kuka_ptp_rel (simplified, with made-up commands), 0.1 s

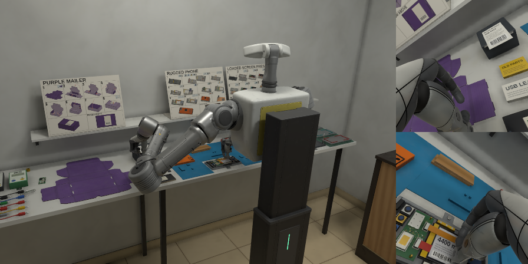R joints 76 38 -119 127 19 -82 136, 491 -74 30, 0 0 -100, 99 -11 0, 0, tips 19 45 123, 19 59 124, 7 47 80, -11 44 71. L joints -12 60 2 137 33 -80 50, 457 464 153, 0 0 -100, -97 -25 0, 5, tips 17 -35 122, 19 -66 124, 6 -47 80, -11 -44 72. Torso joints 819. Base. Camera -1086 927 896, 83 -43 -35, -45 -89 2

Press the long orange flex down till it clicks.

R: PTP_REL {A1 -0.09, A2 -0.30, A3 0.10, A4 -0.26, A5 0.17, A6 -0.04, A7 -0.05}
R: SET_thumb({thumb_x 0.2, thumb_y 3.0, thumb_z -1.3})
R: SET_index({index_x 0.0, index_y -1.0, index_z -1.6})
R: SET_ring({ring_x 0.0, ring_y -0.1, ring_z -1.4})
L: GRIP(5.0)
